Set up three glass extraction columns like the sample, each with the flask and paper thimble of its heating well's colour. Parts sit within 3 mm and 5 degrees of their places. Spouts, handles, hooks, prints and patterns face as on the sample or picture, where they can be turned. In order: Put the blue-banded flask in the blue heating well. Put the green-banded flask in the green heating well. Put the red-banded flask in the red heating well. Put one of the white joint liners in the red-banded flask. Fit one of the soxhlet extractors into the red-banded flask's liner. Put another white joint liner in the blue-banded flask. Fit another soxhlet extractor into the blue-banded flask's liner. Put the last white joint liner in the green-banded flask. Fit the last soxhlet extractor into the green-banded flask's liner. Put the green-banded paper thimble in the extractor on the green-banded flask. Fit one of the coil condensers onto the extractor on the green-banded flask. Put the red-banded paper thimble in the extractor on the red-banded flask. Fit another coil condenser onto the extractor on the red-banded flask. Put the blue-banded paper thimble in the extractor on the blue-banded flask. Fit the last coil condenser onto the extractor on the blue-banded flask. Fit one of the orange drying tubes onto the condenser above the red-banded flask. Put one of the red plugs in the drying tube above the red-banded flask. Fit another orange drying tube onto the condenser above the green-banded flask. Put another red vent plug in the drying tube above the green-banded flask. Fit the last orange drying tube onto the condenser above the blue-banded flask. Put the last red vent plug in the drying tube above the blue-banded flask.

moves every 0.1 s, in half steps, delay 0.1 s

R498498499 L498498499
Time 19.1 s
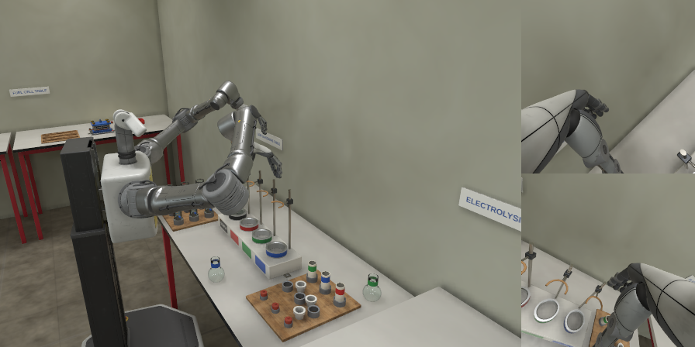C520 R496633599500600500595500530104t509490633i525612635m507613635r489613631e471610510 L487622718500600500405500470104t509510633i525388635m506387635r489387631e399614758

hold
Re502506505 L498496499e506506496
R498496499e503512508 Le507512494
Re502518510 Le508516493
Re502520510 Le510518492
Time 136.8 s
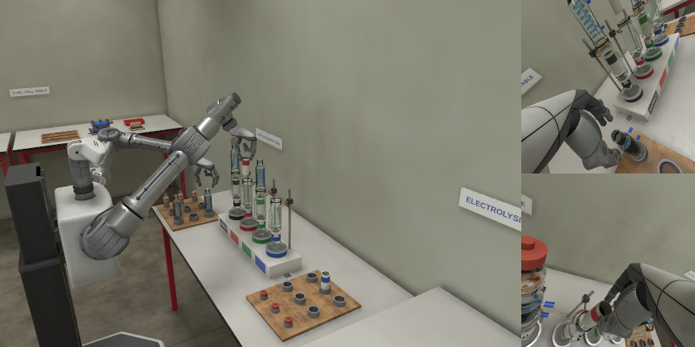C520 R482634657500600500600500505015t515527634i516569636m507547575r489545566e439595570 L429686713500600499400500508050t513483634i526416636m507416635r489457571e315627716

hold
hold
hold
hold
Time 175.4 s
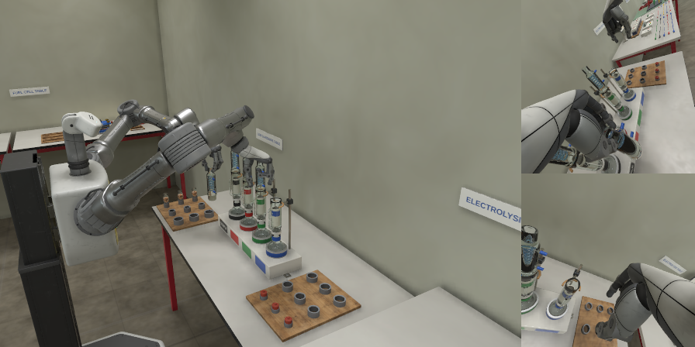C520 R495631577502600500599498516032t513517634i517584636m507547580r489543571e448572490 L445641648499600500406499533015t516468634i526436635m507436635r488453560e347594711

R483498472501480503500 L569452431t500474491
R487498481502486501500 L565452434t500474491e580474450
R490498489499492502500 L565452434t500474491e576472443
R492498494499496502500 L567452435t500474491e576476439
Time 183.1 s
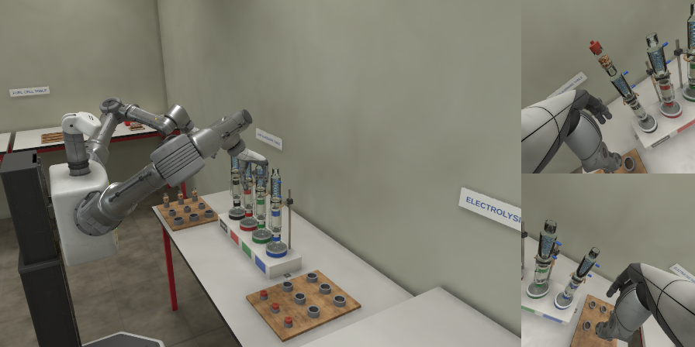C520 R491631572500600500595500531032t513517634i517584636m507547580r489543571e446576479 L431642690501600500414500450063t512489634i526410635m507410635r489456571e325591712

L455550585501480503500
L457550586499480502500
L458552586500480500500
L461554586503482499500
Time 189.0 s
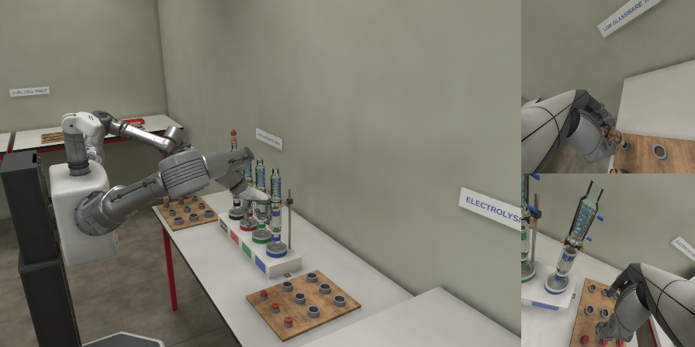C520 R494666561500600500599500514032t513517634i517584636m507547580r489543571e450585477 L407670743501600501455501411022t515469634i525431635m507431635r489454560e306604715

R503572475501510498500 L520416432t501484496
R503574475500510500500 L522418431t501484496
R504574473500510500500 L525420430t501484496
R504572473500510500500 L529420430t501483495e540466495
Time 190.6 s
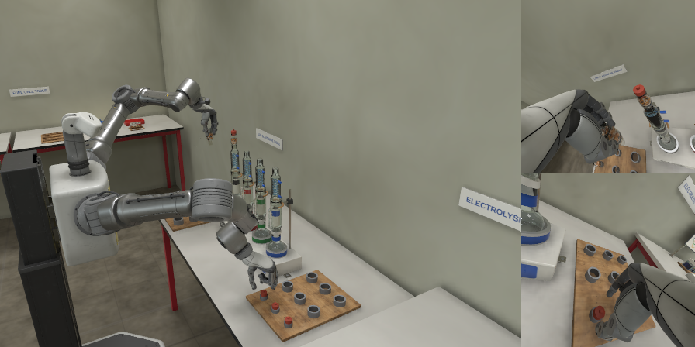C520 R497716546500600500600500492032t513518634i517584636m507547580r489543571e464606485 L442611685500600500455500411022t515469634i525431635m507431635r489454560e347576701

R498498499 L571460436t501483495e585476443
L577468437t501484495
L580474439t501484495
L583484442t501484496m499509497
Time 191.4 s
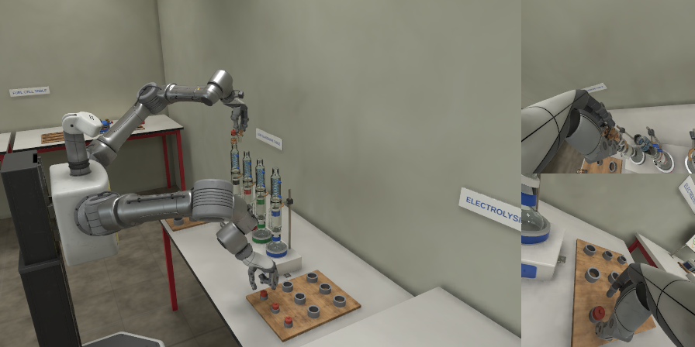C520 R497716546500600500600500492032t513518634i517584636m507547580r489543571e464606485 L477603659499600500454499411022t515470634i525431635m506431635r489454560e383570674

L517528493t501483495
L500520500t501483495i499508497
Lt500483495
Lt500483495
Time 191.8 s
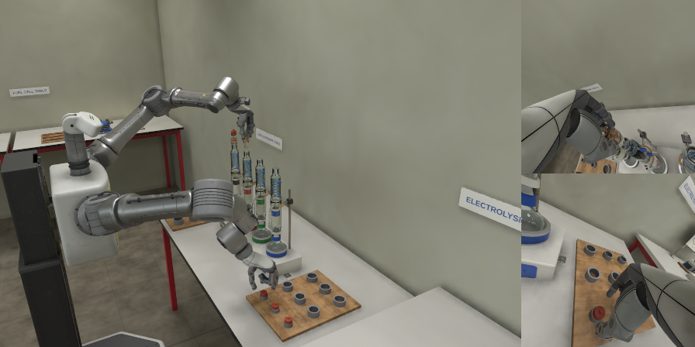C520 R497716546500600500600500492032t513518634i517584636m507547580r489543571e464606485 L482609656500600500454500411022t515469634i525431635m506431635r489454560e388573670

L497498501t500483495
Lt500483495i499508498
Lt500483495
Lt500483495
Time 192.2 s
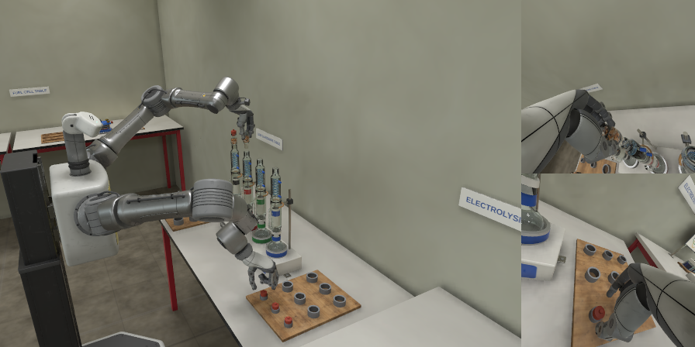C520 R497716546500600500600500492032t513518634i517584636m507547580r489543571e464606485 L482609656500600500454500411022t515469634i526431635m506431635r489454560e388573671

L493498505t500483495
Lt500483495
Lt500483495
L497498501t500483495
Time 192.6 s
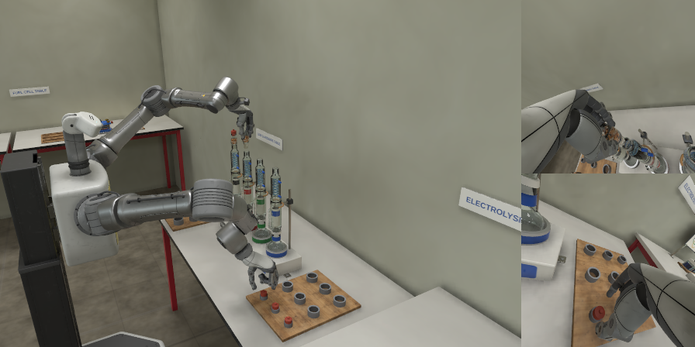C520 R497716546500600500600500492032t513518634i517584636m507547580r489543571e464606485 L481609657500600500454500411022t515469634i526431635m506431635r489454560e388573671

Lt500483495
Rt500501500i499499500 Lt500483495
R497508501t501504500i500496500 L497500501t500483495
R497522501t501507500i500492500 L498504499t500483495
R497526501t502510500i500490500 L501508498t500483495
R498524499t502511500i500489500 L500512500t500483495
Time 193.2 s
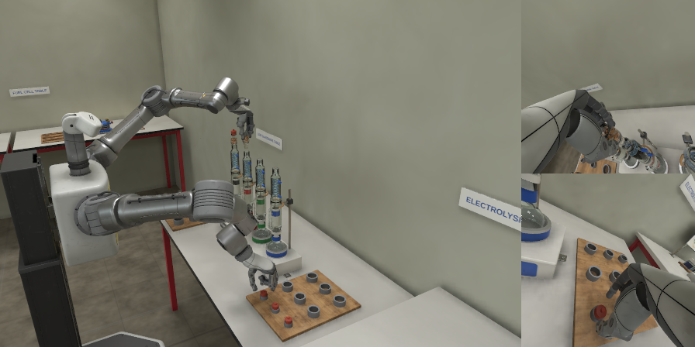C520 R497718546500600500600500492026t514521634i517580636m507547580r489543571e465607486 L482609657500600500454500411022t515469634i526431635m506431635r489454560e388574671

R497514501t502511500i500489500e508508515 L496518500t500484495
Rt502511500i500493500 L495522502t500484495
Rt500498500i501493500 L495524502t500484495
Rt500504498i501492497r500500499 L495524502t500484496
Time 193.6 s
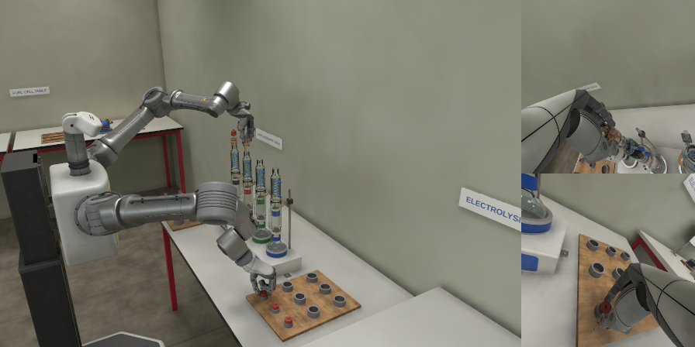C520 R497722546500600500600500492010t515532635i516569636m507547580r489543571e466609488 L482613657500600500454500411022t515469634i526431635m506431635r489454560e388575672

Rt501512496i502485495m500500497r500500497 L497524501t500484496
Rt502521493i503482493 L497522501t500484496
Rt502521494m500500496r500500497 L497514501t500483495
Rt502521494i503482494m500500497r500500497 Lt500483495
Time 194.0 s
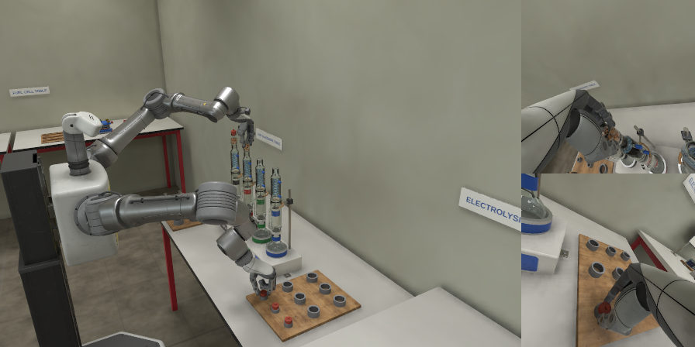C520 R497722546500600500600500492009t515532634i517566636m507547577r489543569e466609488 L482618657500600500454500411022t515470634i526432635m506431635r489454560e389577674

Rt502520494m500500497r500500497 Lt499483495m500508497
Rt502520494m500500497r500500497 L496504503t499483495
Rt502519494i503481493m500500497r500501497 Lt499483495
Rt502519494m500500497r500501497 Lt499483495
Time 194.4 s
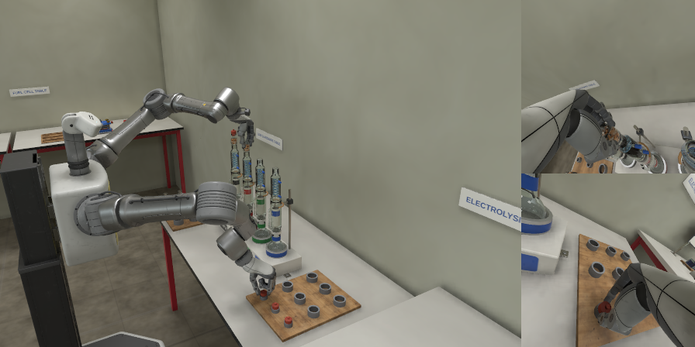C520 R497722546500600500600500492009t516532634i517566636m507548574r489543565e466609488 L482618657500600500454500411022t515469634i526432635m506431635r489454560e389577674

Rt502519494m500500497r500501497 Lt499483495
Rt502519494m500500497r500501498 Lt499483495
R500498500t502519494m500500497 Lt499483495
Rt502519494m500501498r500502499 Lt499483495
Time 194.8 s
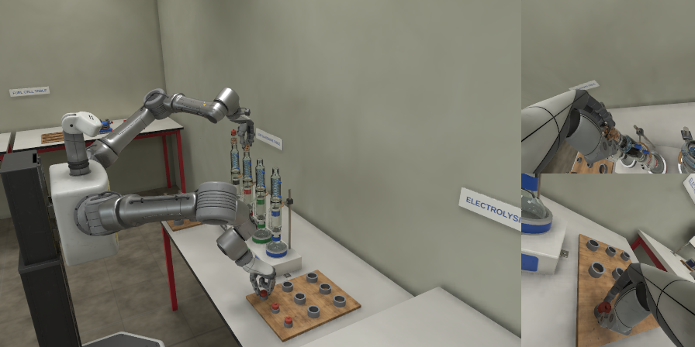C520 R497722546500600500600500492009t516532634i517566636m507548570r489545561e466609488 L482618657500600500454500411022t515469634i526432635m507431635r489454560e389577674

R500498500t502519494m500501498 Lt499483495
Rt502519494 Lt499483495
Rt502519494 Lt499483495
Rt502519494 Lt499483495
R499496502t502519494 Lt499488497i499505499m500506498
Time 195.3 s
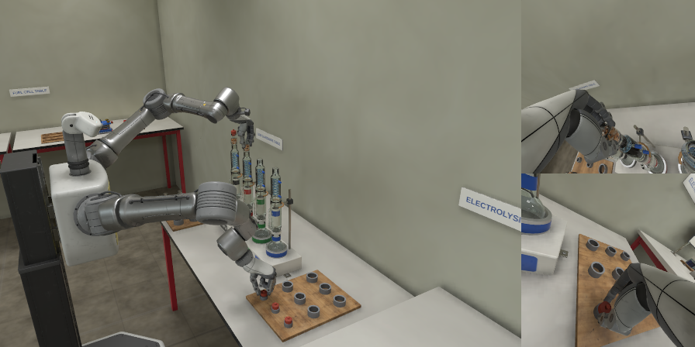C520 R497722546500600500600500492009t515532634i517566636m507549567r489547560e466609488 L482618657500600500454500411022t515469634i526432635m507431635r489454560e389577674

R499488502t502519494 L497502501t500497499i500502499m500502499
R499480502t502519494 Lt500501500i500499500m500499500
R497466501t502519494 L497500501
R496452503499498497500t502520494 L496496503i500499500m500499500
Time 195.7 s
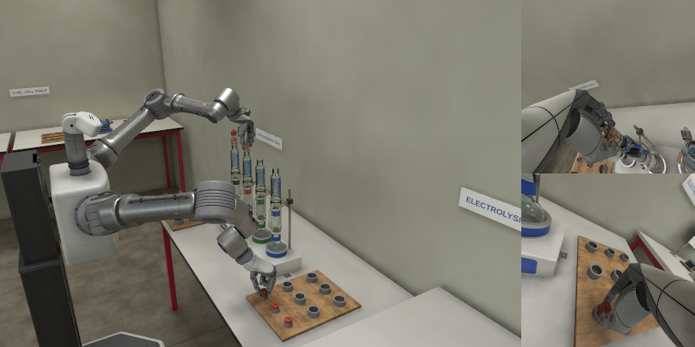C520 R497719546500600500600500492009t515532634i517566636m507549567r489547560e466608487 L482619657500600500454500411025t515471634i526431635m507430635r489454560e389577674

R495442511498496499500t502520494 L495484502t500501500i500499500m500499500
R492434521500494500500t502520494 L496470500t500503500i500496500m500496500
R489428532500490500500t502519494 L496454500t499507500i500492500m500492500r500501504
R487426545500488500500t502519494e489460513 L493446501t498509500i500490500m500490500r500503506
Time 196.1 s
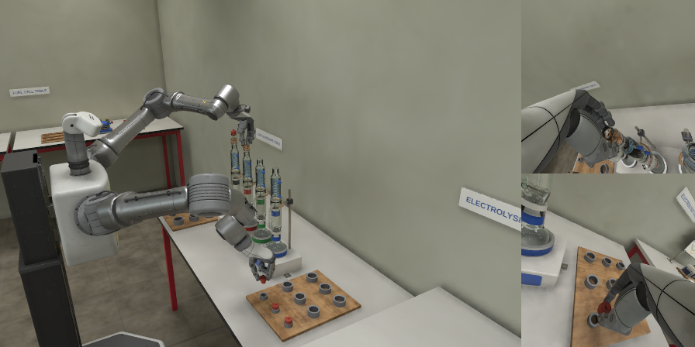C520 R496706549501600500600499496009t515532634i517566636m507549567r489547560e462601484 L482614657500600500454500411030t515474634i526427635m507427635r489454560e389576673

R485428555500488500500t503520494 L479452507501498498500t498510500i500489500m500489500r500503507e486478493
R483432558500488500500t503520494 L459462516t498511500i500489500m500489500r500501506
R484436561500488500500t503519494 L432472527500498500500i500491500m500492500r500500505
R483438563500488500500t503519494 L409484536t499504500
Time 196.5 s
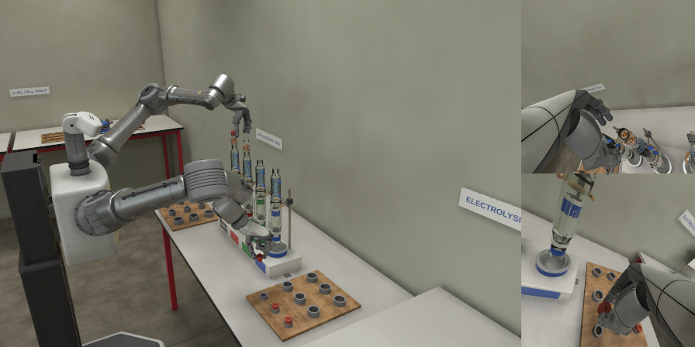C520 R493691561501600500600499505009t515532634i517566636m507549567r489547560e460593487 L476605659501600501455501411057t513486634i526413635m507413635r489457569e384571673

R483436563500486500500t503520494 L399496544498498499500
R482436560500486500500t503520494 L397506548499496502500
R482436560502488501500t503519494 L401514550e419504557
R485436559502488501500 L405522550499498502500e417510553
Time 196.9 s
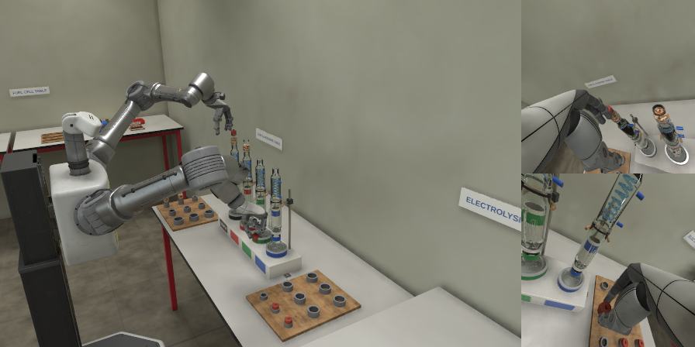C520 R490678574501600500599499515009t515532634i517566636m507549567r489547560e459587493 L455605669501600500457501410062t512489634i526410635m507410635r489457571e368570687

R485434559500488500500 L410530554499496502500e419520554
R484434557500490500500 L415540561e422528551
R484432557500488500500 L422548565499498502500e423534549
R485432555500488500500 L427552565499498502500e426538544
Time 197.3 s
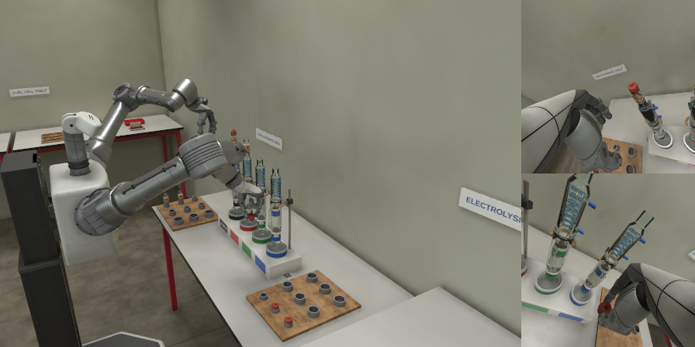C520 R487664587500600500597500523009t515532634i517566636m507549567r489547560e458581499 L436613681501600500458501409062t512489634i526410635m507410635r489457571e348573699

R486432553500488500500 L432556563499496502500e428540539
R486432551502488501500 L437560563e429542532
R486430551502488501500 L438562564
R486430551500490500500 L440562564502498501500
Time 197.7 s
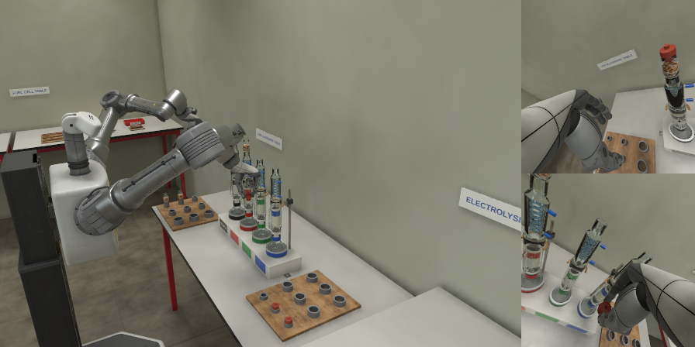C520 R484647601500600500594500533009t515532634i517566636m507549567r489547560e456574507 L420627697500600500460500408062t512489634i526410635m507410635r489457571e327585709

R486430553500488500500e490478540 L440564564500496500500
R487432554500488500500 L441566563
R490432553503488499500 L444566562500498500500
R492434554503488499500 L448568562502498501500
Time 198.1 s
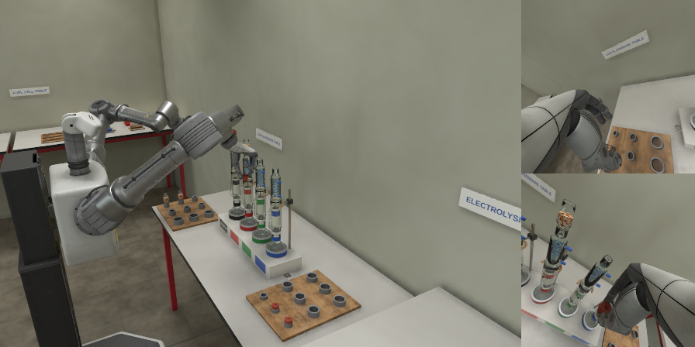C520 R481634612500600499591500540009t515532634i517566636m507549567r489547560e454570513 L409640710500600499462500408062t512489634i526410635m507410635r489457571e314592712

R493436556500488500500 L451570561502496501500
R496438558500490500500 L454572562
R497440561503490499500 L458574564
R499442562503488499500 L461574563500498500500
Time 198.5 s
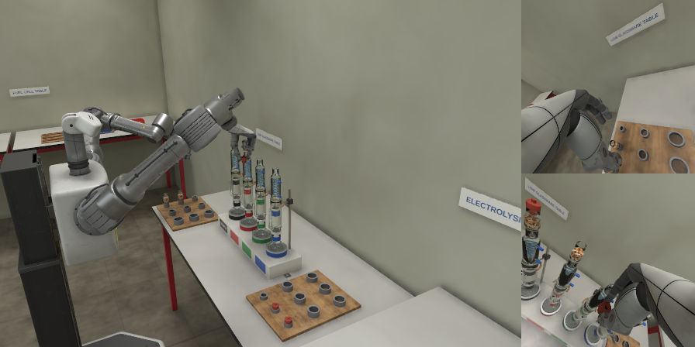C520 R480620625500600500588500548009t515532634i517566636m507549567r489547560e452568523 L399657724500600500463500407062t512489634i526410635m507410635r489457571e301600712

R500444564501488498500 L463576562
R501446567500488500500 L468580562501498498500
R503450568500488500500e484502574 L470582561
R502454570503488499500 L472584558501498498500
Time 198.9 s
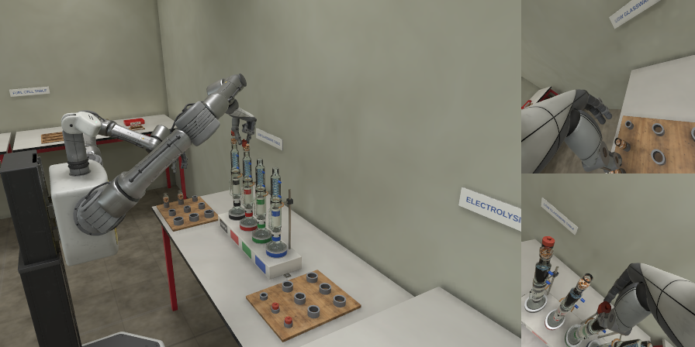C520 R481608640499600499583501556009t515532634i517566636m507549567r489547560e450568537 L391674738500600499464499407062t512489634i526410635m507410635r489457571e294604711

R502460565503490499500 L475586552501496498500
R504472557503490499500 L480588546
R505492545501490498500 L487584536e529514514
R503506530501492498500 L493574523
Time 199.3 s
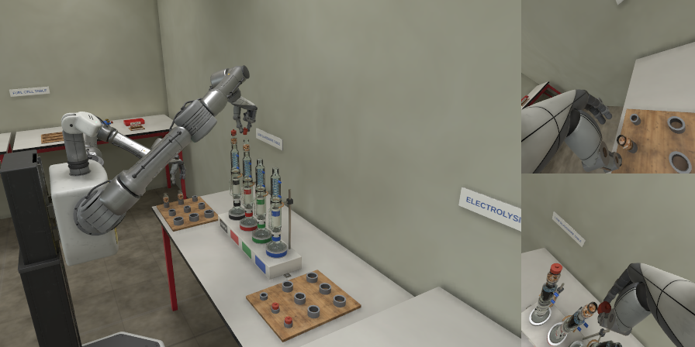C520 R481601654500600499578501563009t515532634i517566636m507549567r489547560e447569553 L386694750500600499466499406062t512489634i526410635m507410635r489457571e294608712

R501512512503496499500 L497550510
R498512499 L497530501
R496506494 L499510497
hold
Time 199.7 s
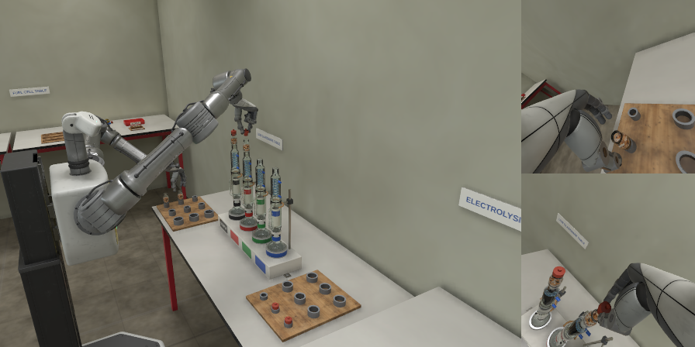C520 R482603658500600500576500565009t515532634i517566636m507549567r489547560e447572557 L385704753500600500466500406062t512489634i526410635m507410635r489457571e298610714

R499500497 L499498497
hold
hold
hold
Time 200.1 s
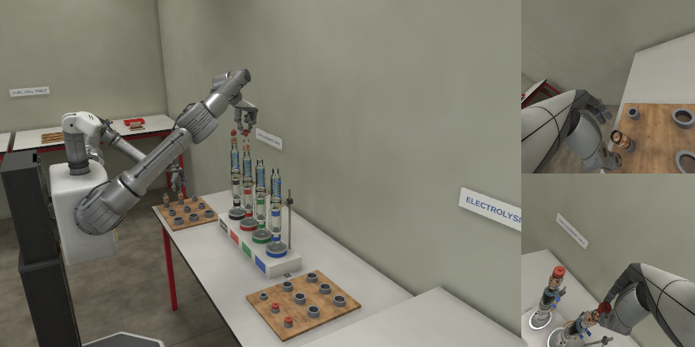C520 R482604658500600500576500565009t515532634i517566636m507549567r489547560e447572557 L385704753500600500466500406062t512489634i526410635m507410635r489457571e298611715

R498498495 L500496496
R499498493 L503496495
R499498493 L503496495
hold
hold
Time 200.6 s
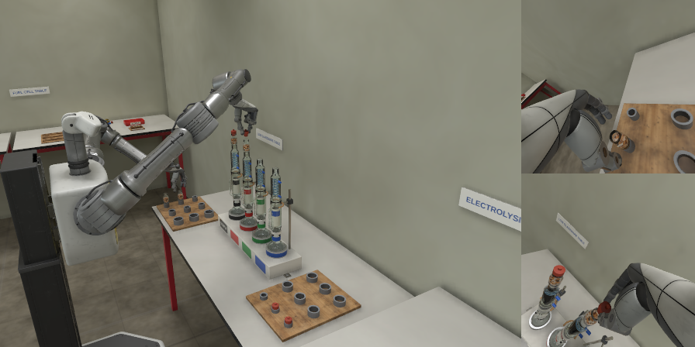C520 R482604657500600500576500565009t515532634i517566636m507549567r489547560e447572556 L386704752500600500466500406062t512489634i526410635m507410635r489457571e299611715

L499500497t500498500i500501500
R500504496499500502500 L499512497502498501500t501495500i500504500m500504500
R500510496498500504500 L501524498t501492500i500508500m500507500
R499518497 L500532500t502490500i500510500m500510500
R499522497 L500534500t502489500i500510500m500511500
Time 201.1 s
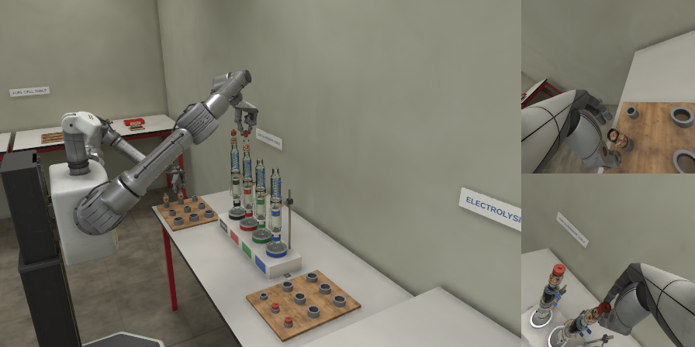C520 R482605657499600499576501565009t515532634i517566636m507549567r489547560e448572556 L386707752500600500467500406054t513484634i526414635m507414635r489457571e300612715

R497522496 L499526497t502490500i500510500m500511500
R497520496 L499516497t501491500i500511500m500511500
R498518495 L499506497t501491500i500511500
R500518496 Lt501495500i500505500m500505500
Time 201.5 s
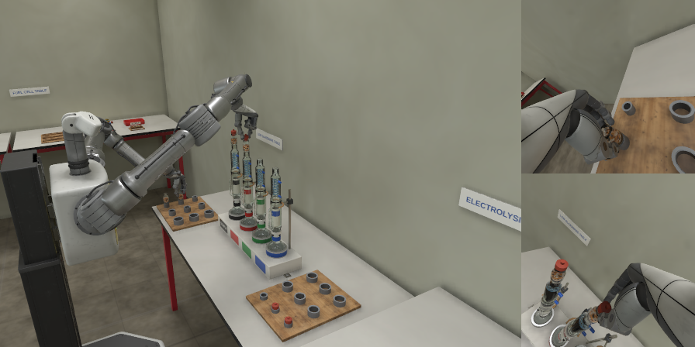C520 R482610657499600500576501565009t516532634i517566636m507549567r489547560e449574555 L386714752500600500467500406025t515471634i526429635m507429636r489457571e303614717

Lt500498499i499501499m500502499
Lt501490497i499503498m500505498r500500498
L499500497t501483494i498507497m500507496r500500497
Lt501482495i499508498m500508497r500500497
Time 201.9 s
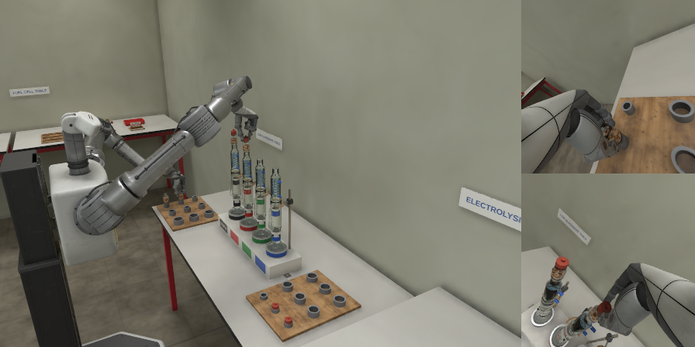C520 R482611657499600500576501565009t516532634i517566635m507549567r489547560e450574555 L386714752500600500467500406024t515470634i526430635m507431635r489457570e303614717

Lt501483495i499510498m500509497r500500497
Lt501483495r500500497
Lt501483495r500500497
Lt501483495r500499497
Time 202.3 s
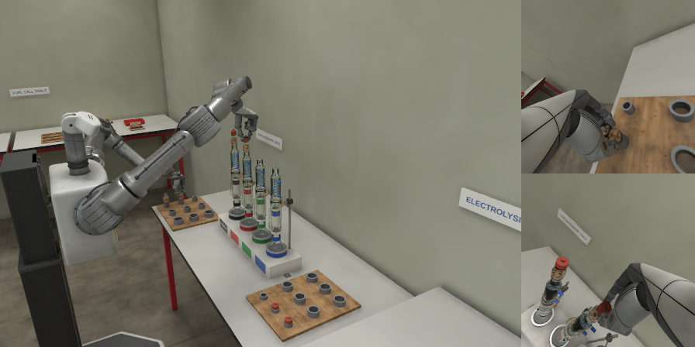C520 R482611657499600500576501565009t516532634i517566635m507549567r489547560e450574555 L386714752500600500467500406022t515469634i526431635m507431635r489456566e303614717

Lt501483495i498509497r500499497
Lt501483495r500499497
L501500498t501483495
Lt501483495r500499498
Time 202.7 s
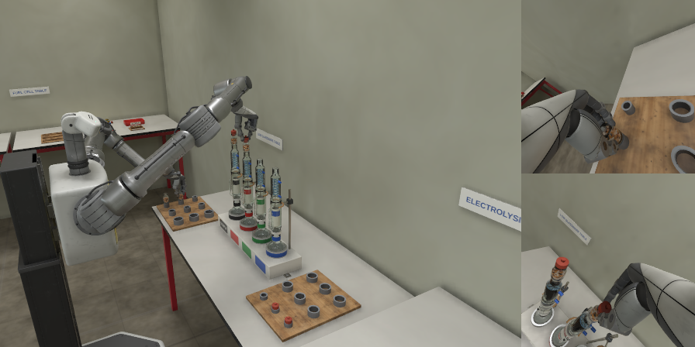C520 R482611657499600500576501565009t516532634i517566635m507549567r489547560e450574555 L386714752500600500467500406022t515469634i526431635m507431635r489455562e303614717

Lt501482495
Lt501482495r500498499
Lt501482495
Lt501482495
Rt502510498i501491498 L498494499t501482495
R499504497t500501500i500499500 L499484497t501482495
R499500497t500499500i500501500 L501468498t501482495
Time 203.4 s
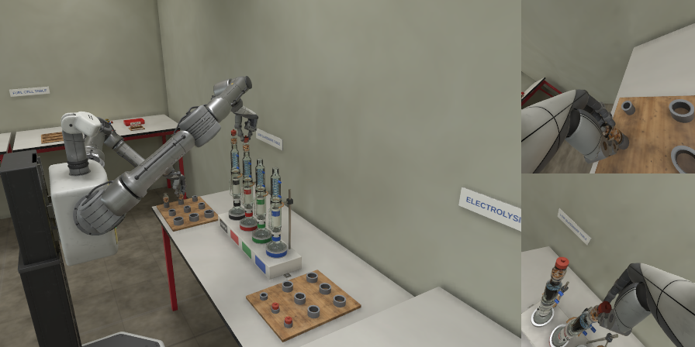C520 R482611657499600500576501565009t515532634i517566636m507549567r489547560e450574555 L386714752500600500467500406022t515469634i526431635m507431635r489453560e303614717

R499498497 L501450498t501482495
R497490496t500499500i500500499 L504438491t501482495
R498478495i500501500 L510430478500502500500t501482495
R498464495t500496500i500505500m500500501 L521428461t501482495
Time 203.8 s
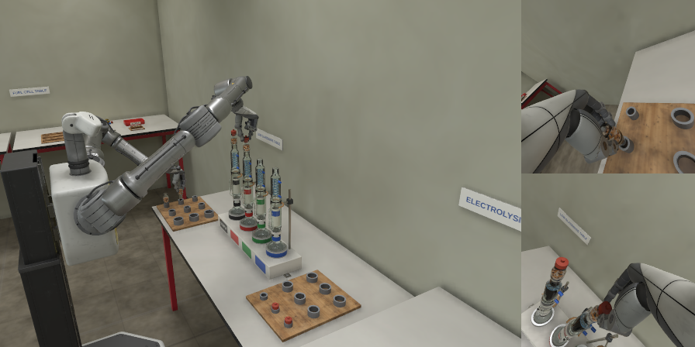C520 R482610657498600499576502565013t515529634i517568635m507549567r489547560e449574556 L387703751500600500467500406022t515469634i526431635m507431635r489453560e298610714

R497452492t499492500i500510500m500500502r500498505 L535428441500502500500t501482495
R497456479t498490500i499511500m500498508r500497507 L543434430500504500500t501482495e521482501
R494472457t498490500i499511500m500499509r500497507 L547440425t501482495
R490496433500502500500t499494500m500499508r500499505 L551442422499504502500t501482495
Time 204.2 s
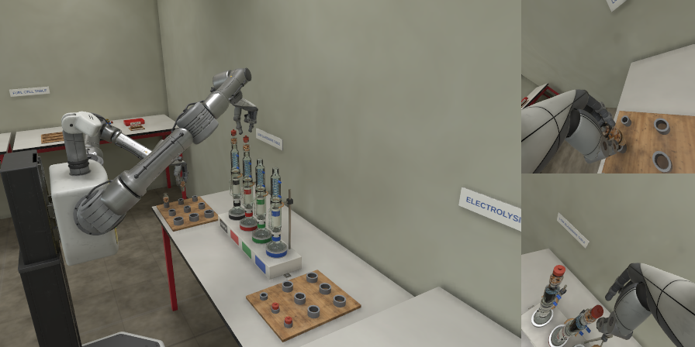C520 R482602655498600499576502565024t514522634i517577636m507548571r489545565e447571555 L393690741501600500465500406022t515469634i526431635m507431635r489453560e299607714

R489520413501504498500t500498500m499500505r500500504 L552444419t501482495
R491538404e520492403 L553446421500504500500t501482495
R491548404500502500500e518498407 L554446424500504500500t501482495
R491556409m500500501e517508410 L553446426t501482495
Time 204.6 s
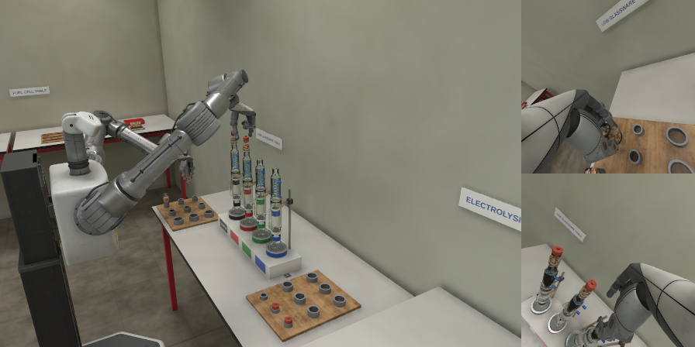C520 R480605639500600500577500563032t513517634i516584636m506547579r489544571e451568536 L405678724500600500463500407022t515469634i526431635m507431635r489453560e308605715

R492560410499502502500 L553446426500504500500t501482495e572470497
R495562409 L555444427t501482495
R497562410499502502500 L555442427500504500500t501482495
R500564413500502500500 L553442428t501482495
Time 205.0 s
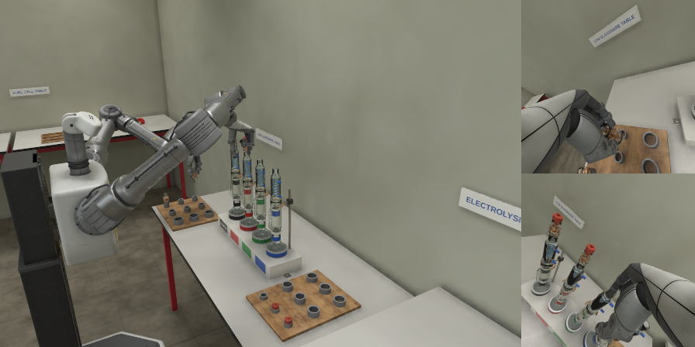C520 R478618620500600500578500562032t513517634i516584636m506547580r489544571e454570516 L417666708500600500460501408022t515469634i526431635m507431635r489453560e323598715

R502564417498502499500 L550442429499504502500t501483495
R505566416 L551440427t501483495
R507568417499502502500 L549438426500502500500t501482495e572458470
R509568418e495530433 L545436424500504500500t501482495e567456466
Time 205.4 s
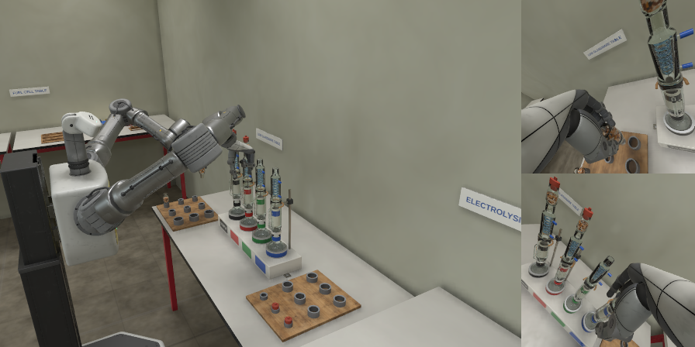C520 R479633601501600500579499561032t513517634i516584636m506547580r489544571e455576498 L428654693500600500458500409022t515469634i526431635m507431635r489453560e338592711

R510570420499502502500 L541436424t501482495e564460464
R511568421500502500500 L537438423500502500500t501483495e563462462
R513570422500502500500 L537438423t501483495e561462456
R513568422498502499500 L537438423500502500500t501482495e558462453
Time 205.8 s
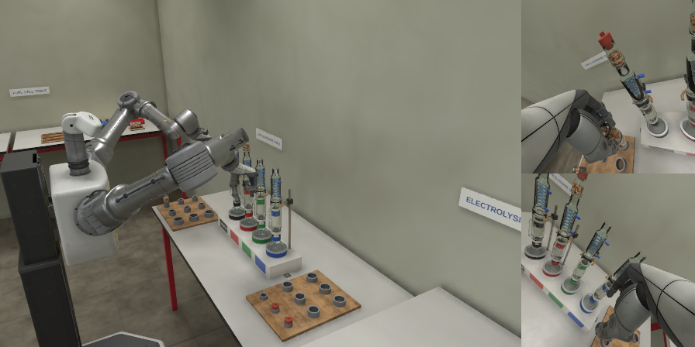C520 R482651582500600501580499560032t513517634i516584636m506547580r489544571e452585478 L439639674500600500456500410022t515469634i526431635m507431635r489453560e355580701

R516568421498504499500 L539440423500504500500t501482495e557464450
R518568422 L543440425t501482495e557466445
R520568425500502500500 L548444428501504498500t501483495e559470442
R524568427500502500500 L554446430t501483495e560476440
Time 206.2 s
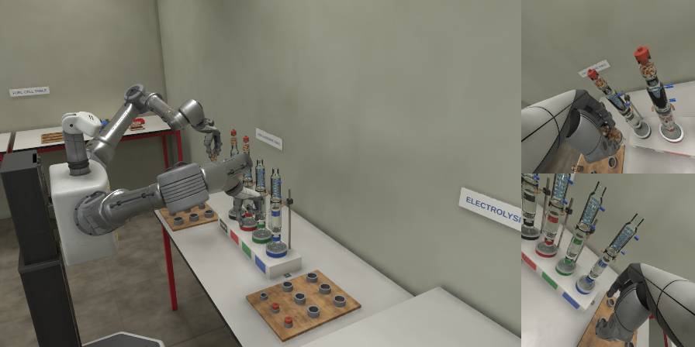C520 R485664566500600500581500558032t513517634i516584636m506547580r489544571e449591468 L447627659499600500455500411022t515469634i526431635m507431635r489453560e364574692

R528570427 L560448436498504499500t501483495e562482436
R532568429500502500500 L568454442498506499500t501482495e563490435
R535568432 L574456447t501482495e564496431
R536570435500504500500 L581462452501506498500t501483495e565502429
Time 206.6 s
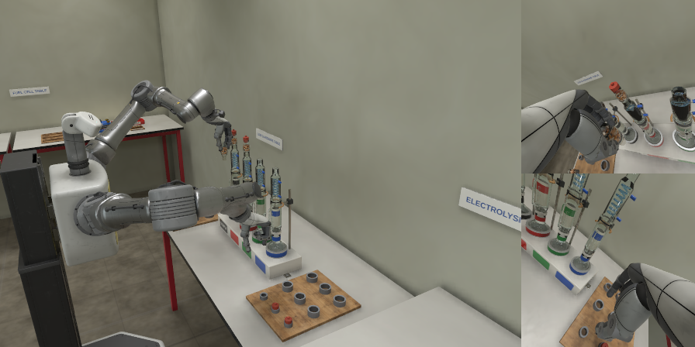C520 R493682548500600501582500557032t513517634i516584636m506547580r489544571e443600457 L463615643499600500451499413022t515469634i526431635m507431635r489453560e381569674

R539572437 L585466457501508498500t501483495e564508427
R538574440 L587470462499508497500t501483495e564514422
R536578444498502499500 L589474467500506496500t501483495i499508498
R531578455 L582482473502506496500t501483495
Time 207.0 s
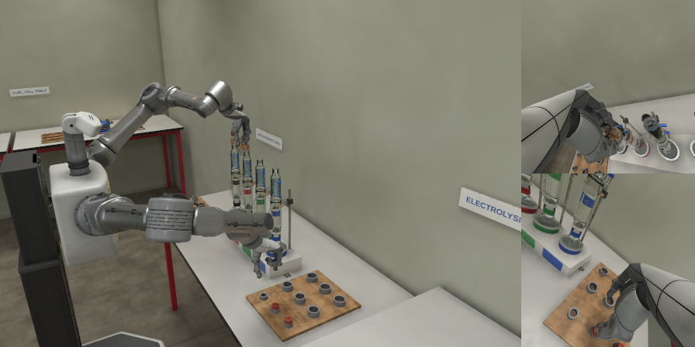C520 R501696536499600500583500556032t513517634i516584636m506547580r489544571e443604455 L480609634498600500448499415022t515469634i526431635m507431635r489453560e391570661

R522574468501502498500 L568494479502506496500t501483495
R511560481501502498500 L545504490499506497500t501483495
R501540494 L521510499t501483495m499509496
R497518501 L503510504t501483495
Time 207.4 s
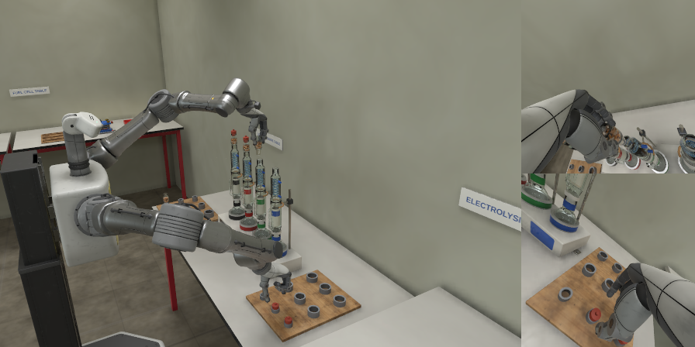C520 R506713528499600501584500555032t513517634i516584636m506547580r489544571e447609457 L495607629499600500444499417022t515469634i526431635m507431635r489453560e401575647

R496504503 L496506503t501483495
L496500503501500498500t501483495
Lt501483495
Lt501483495m500508497
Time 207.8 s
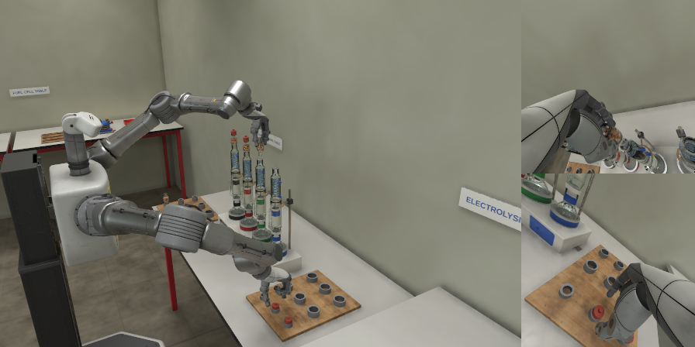C520 R506716528500600500584500554032t513517634i516584636m506547580r489544571e448611458 L496609629500600500444500417022t515469634i526431635m506432635r489453560e402576648

Lt501483495
Lt501483495
R497496505 L494498504t501483495
L493498505t501483495
Lt501483495
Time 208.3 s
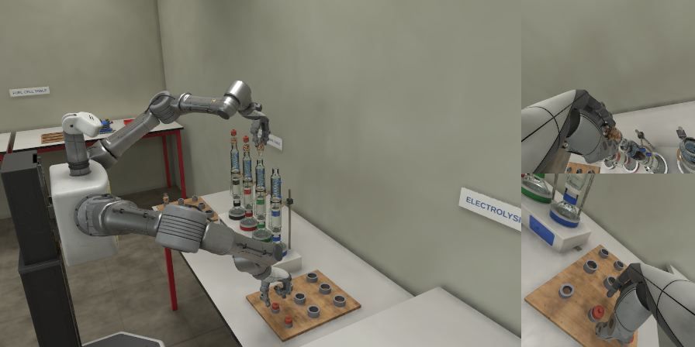C520 R507716529500600500584500554032t513517634i516584636m506547580r489544571e448611458 L496609629500600500444500417022t515469634i526431635m507432635r489453560e402576648

Lt501483495
L496498500t501483495
Lt501483495i498509497
R495506502t500504500i500496500 L496502500t501483495
R495520502t501507500i500492500 L493510501t501483495
